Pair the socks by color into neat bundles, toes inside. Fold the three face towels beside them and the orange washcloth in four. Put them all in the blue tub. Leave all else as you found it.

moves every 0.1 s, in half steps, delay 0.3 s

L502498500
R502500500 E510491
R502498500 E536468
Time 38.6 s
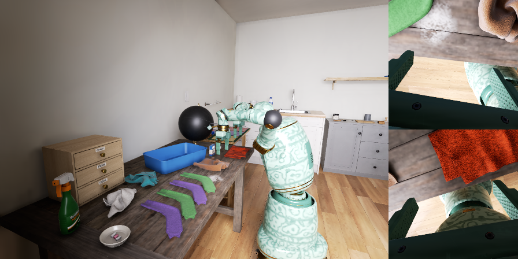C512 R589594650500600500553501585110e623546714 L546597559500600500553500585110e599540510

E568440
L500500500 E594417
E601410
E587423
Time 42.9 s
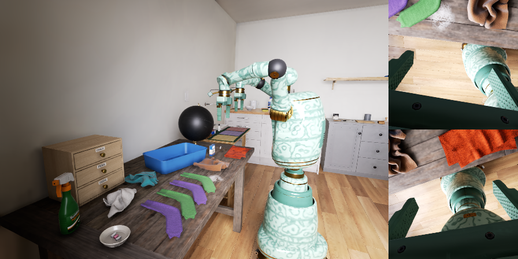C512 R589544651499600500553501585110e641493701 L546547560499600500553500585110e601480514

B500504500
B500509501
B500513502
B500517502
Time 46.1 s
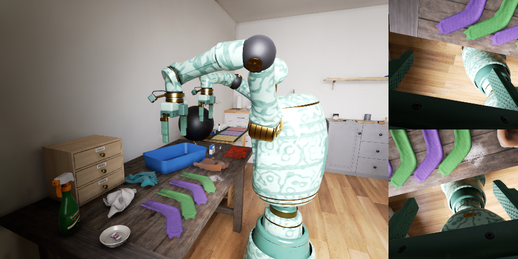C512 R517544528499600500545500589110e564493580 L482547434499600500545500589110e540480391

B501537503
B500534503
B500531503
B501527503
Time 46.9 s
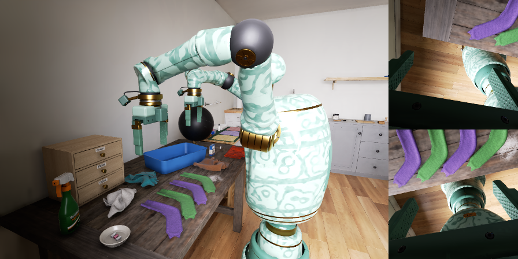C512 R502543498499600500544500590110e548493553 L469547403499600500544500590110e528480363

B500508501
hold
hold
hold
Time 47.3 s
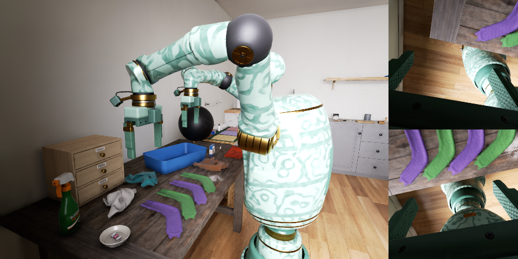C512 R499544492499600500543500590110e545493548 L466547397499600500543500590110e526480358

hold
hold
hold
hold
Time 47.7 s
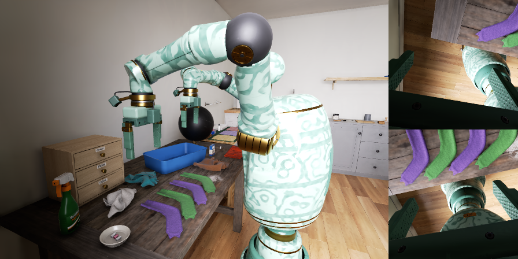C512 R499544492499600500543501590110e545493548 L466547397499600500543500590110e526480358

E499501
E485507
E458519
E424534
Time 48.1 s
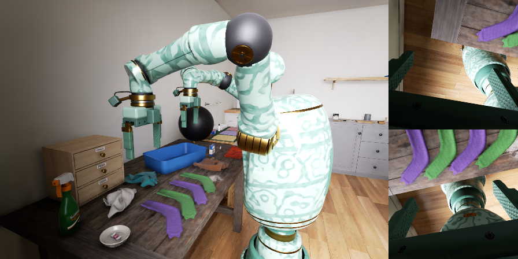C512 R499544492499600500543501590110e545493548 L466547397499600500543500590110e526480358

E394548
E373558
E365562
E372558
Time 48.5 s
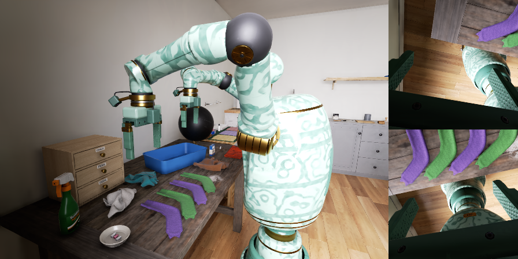C512 R499544492499600500543500590110e545493548 L466547397499600500543500590110e526480358

E394548
E427533
hold
hold
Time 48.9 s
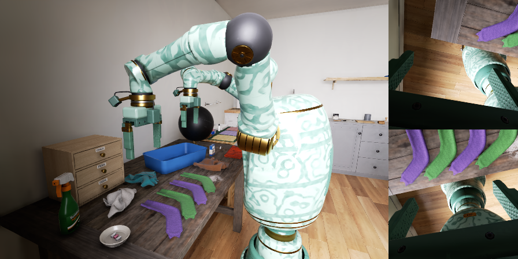C512 R499544492499600500543500590110e545493548 L466547397499600500543500590110e526480358

hold
hold
hold
hold
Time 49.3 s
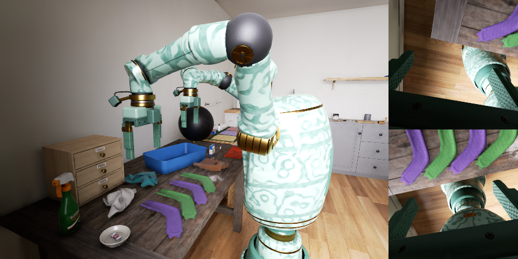C512 R499544492499600500543500590110e545493548 L466547397499600500543500590110e526480358

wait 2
R501500497498502501500
R501504493496504500500
R501508488493508499500e497502499
R500510482488512499500e499504503
R502512477485516496500e496510506
R502514472482520495500e494512507
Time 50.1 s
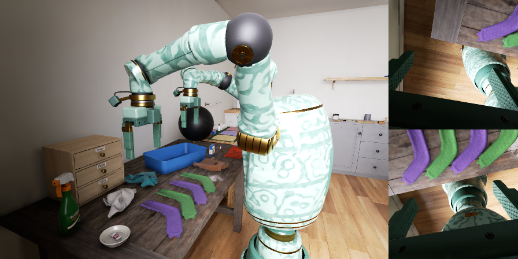C512 R499544491500600498545502589110e545494548 L466547397499600500543500590110e526480358

R500514467480524494500e494512505
R501514460474528492500e495514509
R503514454471534490500e494518512
R501512451468540484500e495520513
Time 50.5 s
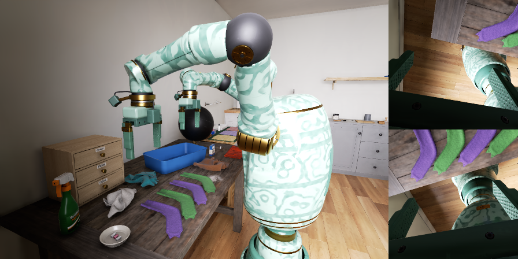C512 R499547486501599486557511581110e544496549 L466547397499600500543500590110e526480358

R501508446465544481500e494520512
R500504440462548476500e493524512
R498498439459554471500e493524512
R495492438456558463500e493526514
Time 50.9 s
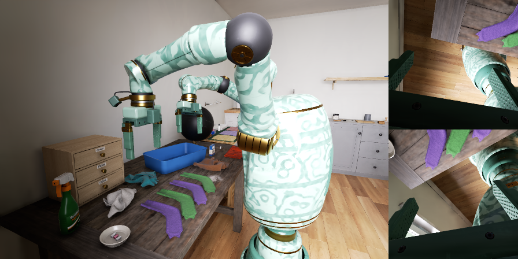C512 R499550476504593464578520559110e542500551 L466547397499600500543500590110e526480358

R490488441455562457500e493528514
R484482443454566449500e493530514
R476478449450570442500e496534520
R467476458449572435500e495536518
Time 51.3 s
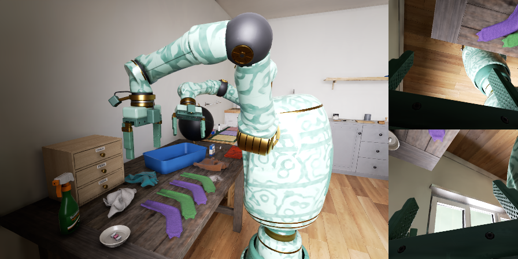C512 R498550462504577436598509517110e541505553 L466547397499600500543500590110e526480358

R457474470448572427500e494536516
R447478481447572421500e493540514
R440486495445574417500
R434496509444574414500
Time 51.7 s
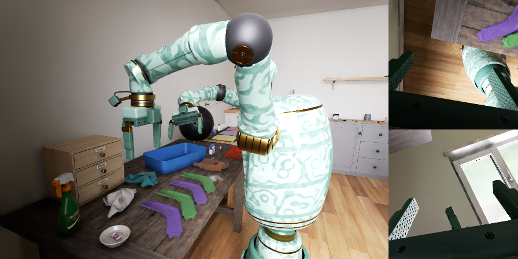C512 R492545452493549413588462471110e540512556 L466547397499600500543500590110e526480358

R428508525442574410500
R427522537441574408500
R428538550441574408500
R436556561439574409500e502538514
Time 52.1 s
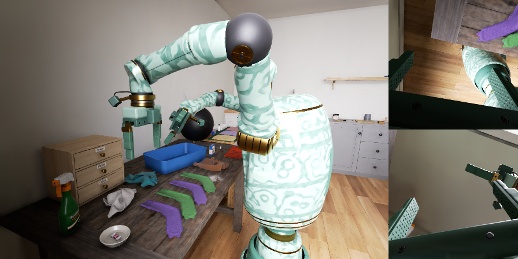C512 R478543452466524409524409467110e539520559 L466547397499600500543500590110e526480358

R444574573441576413500e500540509
R453586582441580417500e502536510
R463600591444584418500e500536504
R471608598446588424500e498538501
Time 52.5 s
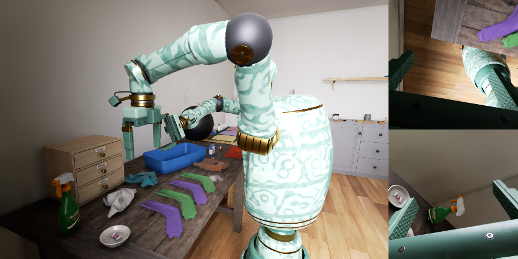C512 R463552463435521427452414518110e539528562 L466547397499600500543500590110e526480358

R481614604453592429500e493540494
R489610603463592436500e490538489
R497600592474584441500e486536480
R506584577483574446500e486532476
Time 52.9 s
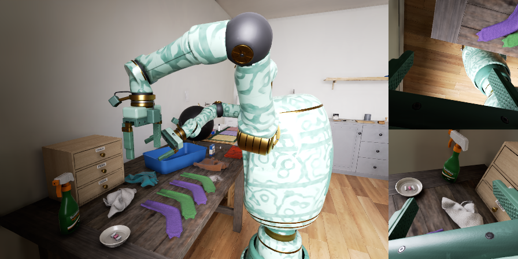C512 R455575483418542462448470580110e539537563 L466547397499600500543500590110e526480358

R512572563488564451500e484530472
R518562547491554453500e483528468
R523552534494544454500e483526468
R526542518493534457500e485522467
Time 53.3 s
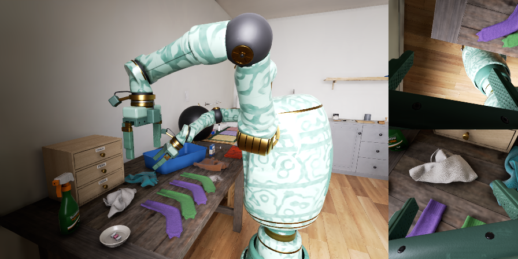C512 R454596502431572498498501600110e536544558 L466547397499600500543500590110e526480358

R532536507491528458500e488522470
R534528502491522462500e489520472
R533524495490518465500e491518476
R531520492492514469500e491514476
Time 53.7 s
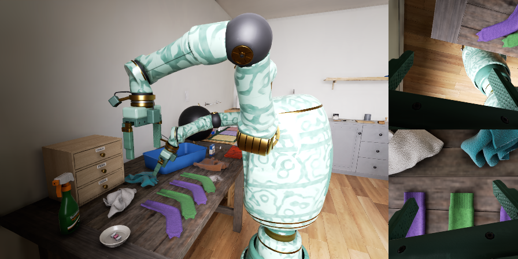C512 R459607508460591509529503596110e533550552 L466547397499600500543500590110e526480358

R529514491492512473500e492514479
R523510489492510477500e494512483
R520508491493506481500e496508486
R516504492493504486500e498506490
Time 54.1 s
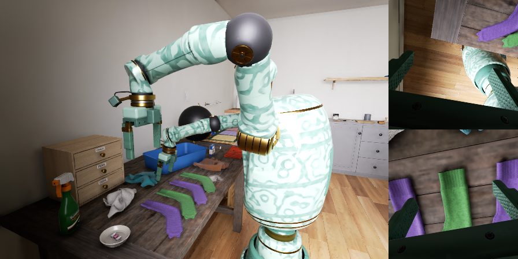C512 R466612507485599506541501591110e532553547 L466547397499600500543500590110e526480358

R511502495496502491500
R505502497497502495500
hold
R500498500500500500500
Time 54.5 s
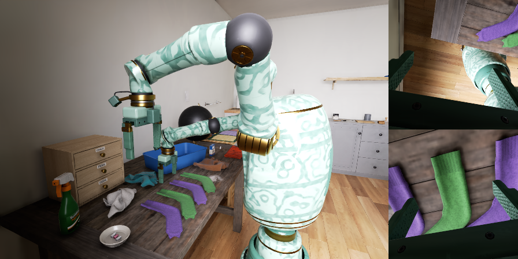C512 R470614505499600500545500589110e531555545 L466547397499600500543500590110e526480358

R503498501
hold
hold
R500500500 L500502496
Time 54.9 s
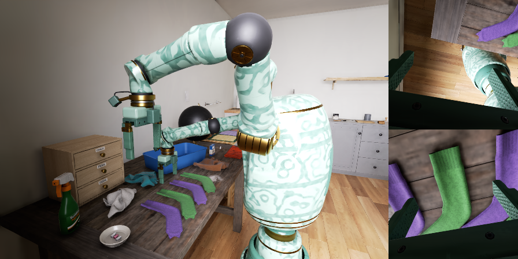C512 R470614505500600500546500589110e531555545 L466547397499600500543500590110e526480358

L501508488502496499500
L504518480505494497500e501524473
L504530471507492497500e501538460
L504542467511492495500e500550453
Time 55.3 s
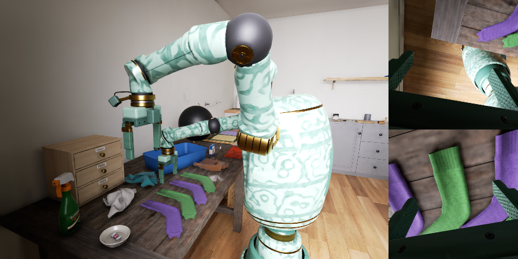C512 R471614505500600500546500589110e531555545 L466548396499600500543500590110e526481357

L506552471513492494500e497560451
L509566478514492491500e493574448
L514580487513496490500e485588450
L516592501514500487500e479600455
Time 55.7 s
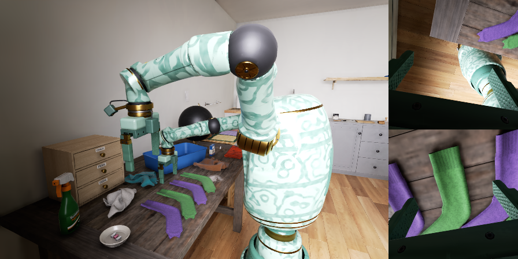C512 R471614505500600500546500589110e531555545 L467555390503600508537492592110e526492347

L517598523515504486500e468606466
L521602545514508487500e457614480
L523600567512514488500e448620494
L526594587511522490500e437616512
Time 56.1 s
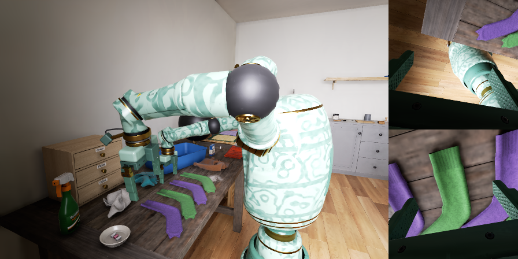C512 R471614505500600500546500589110e531555545 L470574389511598519534479592110e521513337

L530584605509528491500e428610530
L534572619507534497500e424600549
L539558623505538502500e421582566
L543548623501542506500e419566581
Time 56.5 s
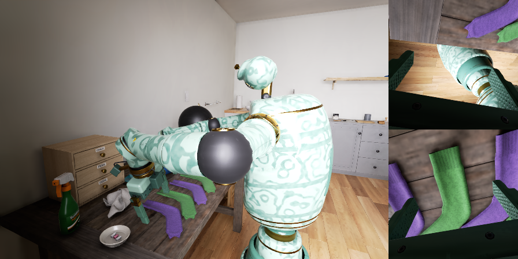C512 R471614505500600500546500589110e531555545 L475596405524594525543467584110e508539339

L542536617499544512500e420548593
L543524608499544516500e427530599
L541516596498542519500e436514599
L539512581497540521500e444502597
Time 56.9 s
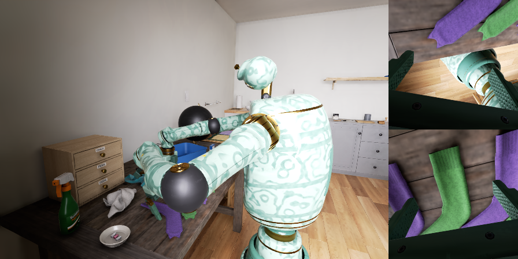C512 R471614505500600500546500589110e531555545 L483609432529594518567467567110e490554357

L534508568495538522500e453492593
L527504556495534522500e463486586
L521502545497530521500e472480575
L519502535498524519500e479480563
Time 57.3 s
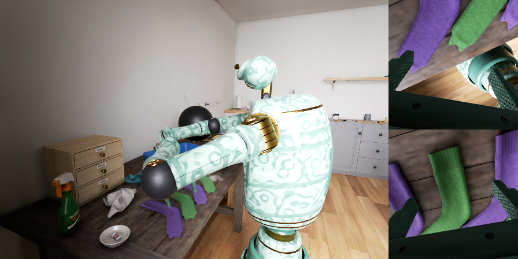C512 R471614505500600500546500589110e531555545 L492613452519598507588480542110e477555379

L512500525496520515500e486484549
L508500516497514512500e491486537
L505500511499508507500e494490520
hold
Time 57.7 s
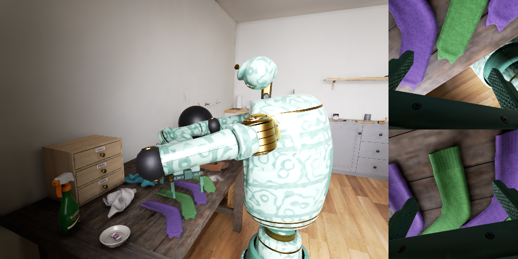C512 R471614505500600500546500589110e531555545 L496614461505600501597495523110e473551393

hold
hold
L502498499
R500500500500500500482 L502500499500500500482
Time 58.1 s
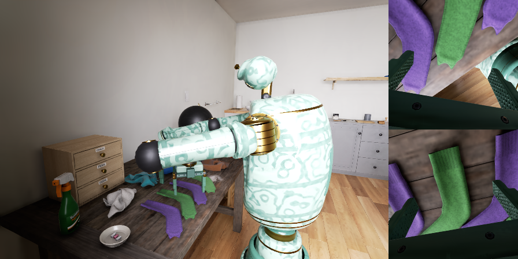C512 R471614505500600500546500589110e531555545 L497614463500600500598500517110e472550396

R499512498 L501512502
R500532496500500500466 L499532507501502502481
R500542496 L498542510
R500540496501500502482 L498542510500502500482
R500536496 L499538507500502500500
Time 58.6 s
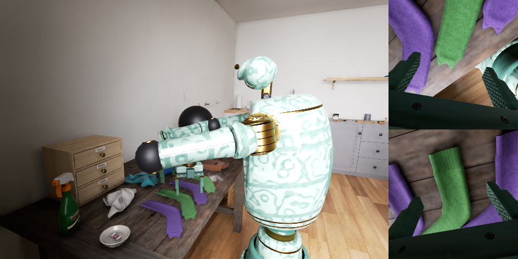C512 R470616505500600500546500589077e531557544 L497616463500600500599500517077e472552397

R501534497500498500482 L501532506500504500482
R501530497 L500528504
R501526497 L499526503503502501500
R499524498 L501522502
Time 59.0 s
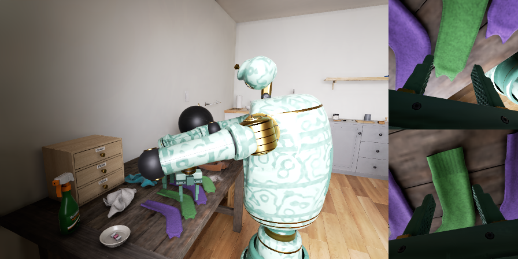C512 R470625504500600500546500589041e531561541 L496625465500600500599500515041e473558399

R500520500501500502500 L500520500
R501516502 L500518500
R503516501 L502516499
R502514499 L502512499
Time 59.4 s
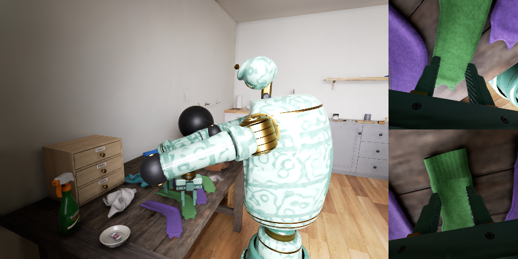C512 R470631504500600500545500589038e532564539 L496631466500600500599500513038e475562399

R500510500 L500510500
R500504500 L501506502
hold
L502500499
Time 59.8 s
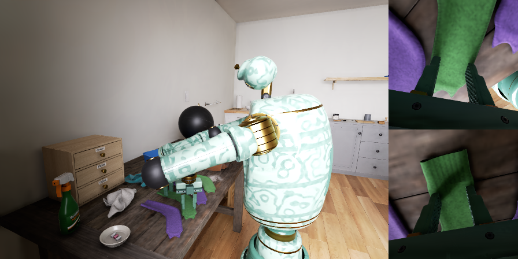C512 R470635504500600500545500589038e532566538 L496634466500600501599500514038e475563399

hold
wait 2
R502504499 L500502500
R502506499 L500504500
R502508499 L500506500
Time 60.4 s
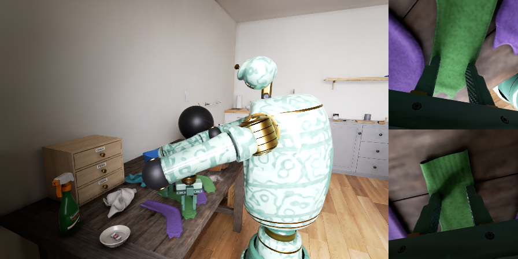C512 R470635504500600500545500589038e532566538 L496635466500600501599500513038e475564399

R502512499 L500506500
L500504500
hold
hold
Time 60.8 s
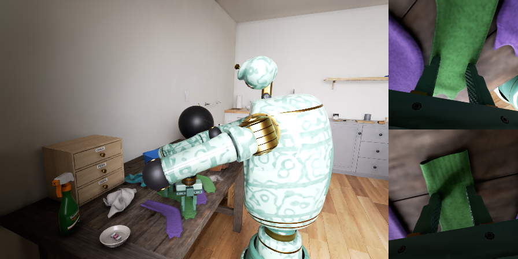C512 R470635504499600500545500589037e532566538 L496636466500600500599500513038e476565399

R502508499 L500502500
R502504499 L500506500
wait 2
R500504500502500499496 L500506500499500498496
hold
L500506500500500500497
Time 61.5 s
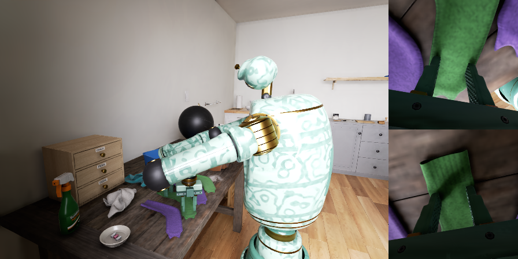C512 R470635504499600500545500589038e532566538 L496637466499600501599501513038e476565399

hold
hold
hold
hold
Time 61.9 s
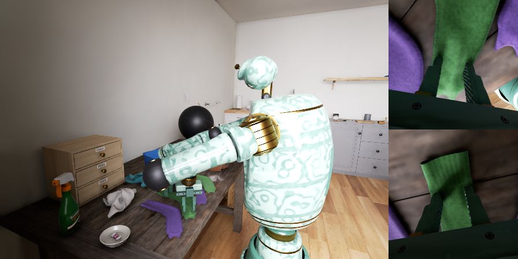C512 R470635504499600500545500589034e532566538 L496637466499600500599501514031e476565399

hold
L500506500500500500503
hold
hold
L500506500500500500497
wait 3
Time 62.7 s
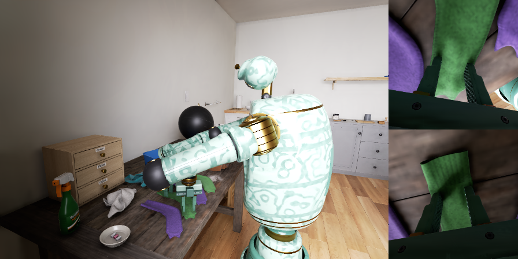C512 R470635504499600500545500589034e532566538 L496637466499600500599501514034e476565399

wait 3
L500506500500500500503
hold
hold
L500506500500500500497
hold
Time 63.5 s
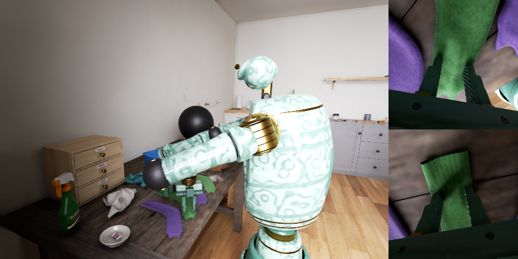C512 R470635504499600500545500589034e532566538 L496637466499600500599501513034e476565399

hold
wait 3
L499506498499500498503
hold
L500506500500500500500
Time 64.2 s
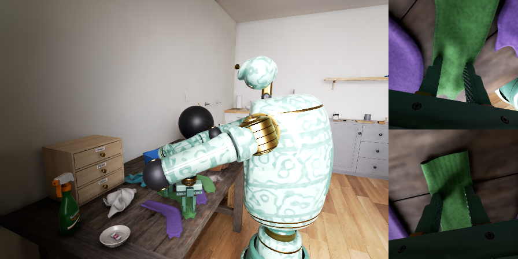C512 R470635504499600500545500589034e532566538 L496637466499600500599501514031e476565399

L500506500500500500497
hold
hold
hold
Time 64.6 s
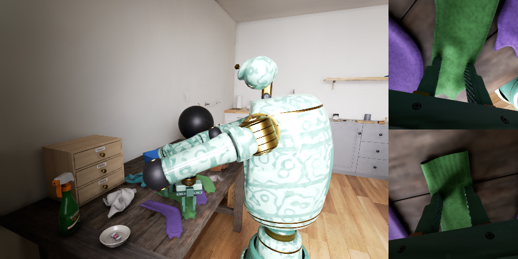C512 R470635504499600500545500589034e532566538 L496637466500600500599501513032e476565400

hold
hold
L502506499500500500503
hold
hold
L499506498502500499497
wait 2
